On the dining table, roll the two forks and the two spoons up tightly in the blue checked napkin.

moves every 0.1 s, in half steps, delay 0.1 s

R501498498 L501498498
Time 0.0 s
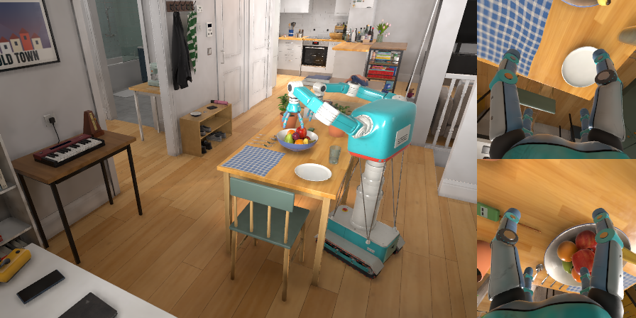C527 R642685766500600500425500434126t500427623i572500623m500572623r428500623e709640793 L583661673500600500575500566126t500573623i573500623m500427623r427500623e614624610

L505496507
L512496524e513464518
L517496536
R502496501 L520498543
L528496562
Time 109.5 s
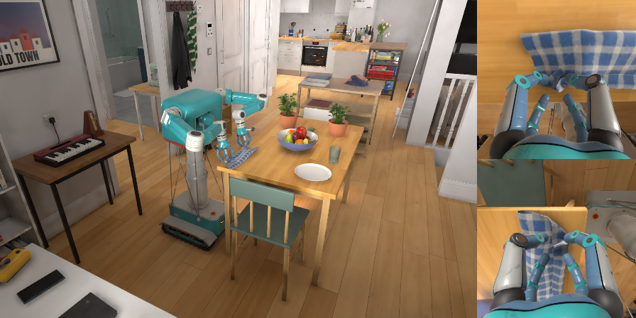C527 R484722685517598490474514596045t500470623i528500623m500528623r472500623e445666625 L514722740517598490525486404045t500530623i528500623m500472623r472500623e548664803

R513474455511500517500t500489500 L544472494510500519500
R524488451509500516500 L551486489508500518500t500504500r494500500
R531500458508500515500 L550500486506500514500
R534508466507500513500 L542508484505500512500
R525508479 L529508488
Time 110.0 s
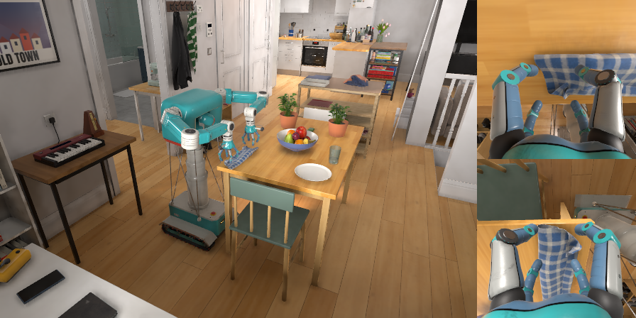C527 R489719673502600499473502596076t500455623i544500623m500544623r456500623e439661621 L526719738502600498527498404075t500544623i544500623m500456623r456500623e549660807

R509502491502500501500 L512502495502500501500
R500498500500500500500
hold
L500498500500500500500
hold
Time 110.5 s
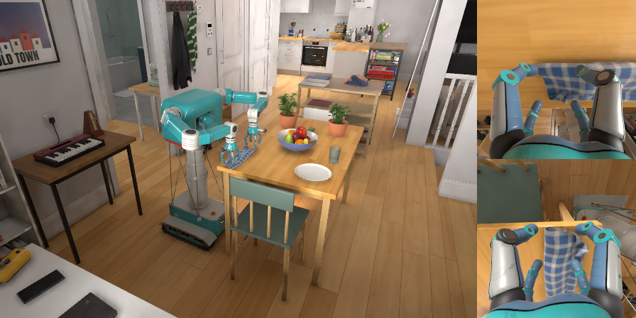C527 R492720671500600500473500596076t500455623i544500623m500544623r455500623e440662621 L529720736500600500527500404076t500545623i545500623m500455623r456500623e549661806

hold
R500516500 L500516500
R500534500 L503534499
R500540500 L504538497
R500534500 L501534498
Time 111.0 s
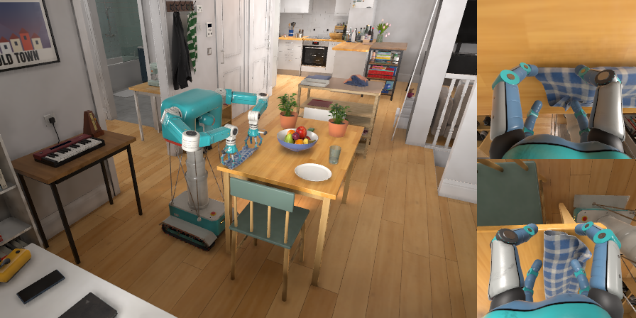C527 R492725671500600500473500596076t500455623i544500623m500544623r455500623e440664621 L530725736500600500527500404076t500545623i545500623m500455623r456500623e548663806

R499528502 L500528500
R499520502t500504500i496500500m500496500r504500500 L499520502t500496500i496500500m500504500r504500500
R499510502t500505500i495500500m500495500r505500500 L498510499t500495500i495500500m500505500r505500500
R501500503t500505500i495500500 L497502496t500495500
R503498504t500505500i495500500m500495500r505500500 L497500496t500495500i495500500m500505500r505500500
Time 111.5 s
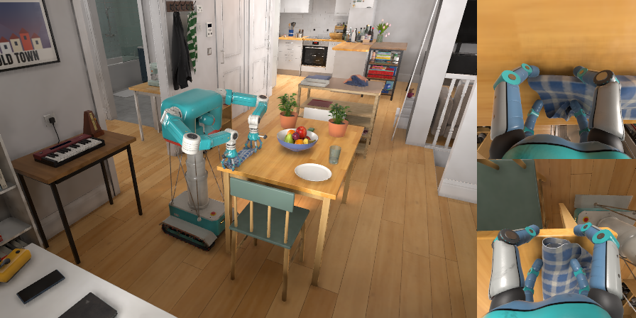C527 R492731671500600500473500596069t500459623i541500623m500541623r458500623e440668622 L529731736500600500527500404069t500541623i541500623m500458623r458500623e548667806

R502498505t500505500i495500500m500495500r505500500 L496498498t500495500i495500500m500505500r505500500
Rt500505500i495500500m500495500r505500500 L497498496t500495500i495500500m500505500r505500500
R500496504t500505500i495500500m500495500r505500500 L497498496t500495500i495500500m500505500
R502496505t500505500i495500500m500495500r505500500 L497498496t500495500i495500500m500505500r505500500
R502498505t500506500i495500500m500495500r505500500 L497498496t500495500i495500500m500505500
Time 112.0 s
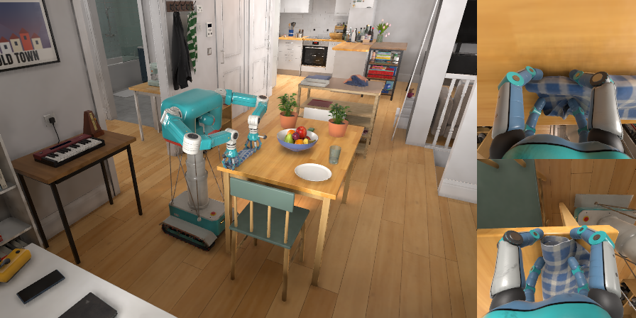C527 R492731672500600500473500596056t500466623i535500623m500536623r464500623e441668623 L529731735500600500527500404056t500534623i535500623m500465623r463500623e548667805

R502498505t500505500i495500500m500495500r505500500 L497498496t500495500i495500500m500505500r504500501
Rt500505500i495500500m500495500r505500500 L496498498t500495500i495500500m500505500r504500501
R501496503t500506500i495500500m500495500r505500500 L496500498t500495500i495500500m500505500r504500500
R502498505t500505500i495500500m500495500r505500500 L496500495t500495500i495500500m500505500r505500500
R502498505t500506500i495500500m500495500r505500500 Lt500495500i495500500m500505500r505500500
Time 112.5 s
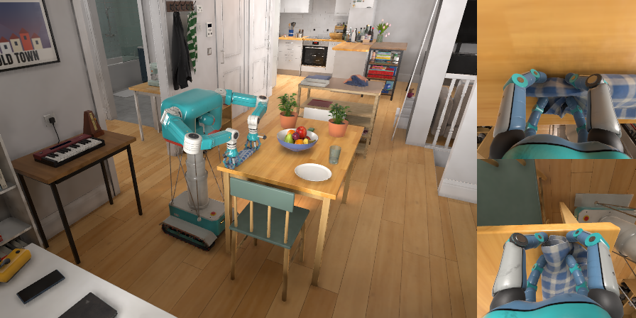C527 R493731674500600500473500596040t500475623i527500623m500528623r471500623e442669623 L528731733500600500527500404040t500526623i528500623m500472623r469500623e548667803

R502498505t500506500i495500500m500495500r505500500 L497500496t500495500i495500500m500505500r504500500
Rt500505500i495500500m500495500r505500500 Lt500495500i495500500m500505500r504500500
R501498503t500506500i495500500m500495500r505500500 L497498496t500495500i495500500m500505500r504500500
R503496504t500506500i495500500m500495500r505500500 L496498495t500495500i495500500m500505500r504500501
R502496505t500506500i495500500m500495500r505500500 L495500497t500494500i495500500m500505500r504500501
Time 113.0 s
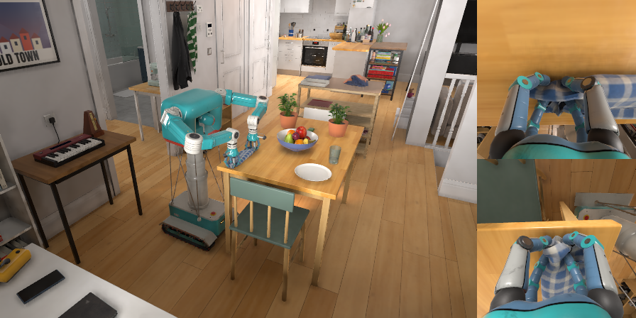C527 R494731674500600500473500596027t500482623i522500623m500523623r477500623e443669624 L528731732500600500527500404027t500519623i522500623m500478623r474500623e548667802

R502498505t500506500i495500500m500495500r505500500 L496500498t500494500i495500500m500505500r504500501
R500498504t500506500i495500500m500494500r506500500 L496500498t500494500i495500500m500505500r505500500
R500498504t500506500i494500500m500494500r506500500 L497500496t500494500i495500500m500505500r505500500
R502498505t500506500i494500500m500494500r506500500 L497500496t500494500i495500500m500506500r505500500
R501498503t500506499i494500499m500494499r507500499 Lt500494499i495500500m500506500r505500500
